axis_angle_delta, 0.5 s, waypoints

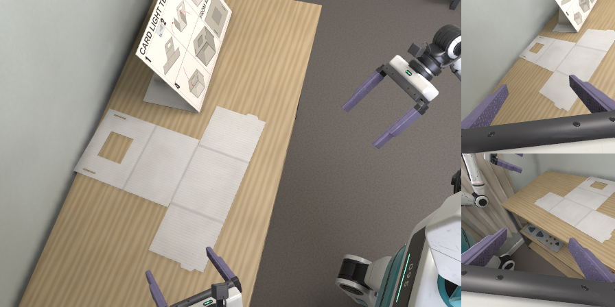R 317 -325 279, 43 70 -57, 67 -67 -32, 128. L 574 147 267, 69 -43 -58, -65 -72 -25, 128. Base. Camera 377 238 1223, 20 -36 -91, -92 -40 -4

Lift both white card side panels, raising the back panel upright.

right position: 0.1 0.0 0.0
left position: 0.1 -0.2 -0.1; rotation: 0.56 0.83 0.09 0.1
base: 3.7 -0.4 -11.8
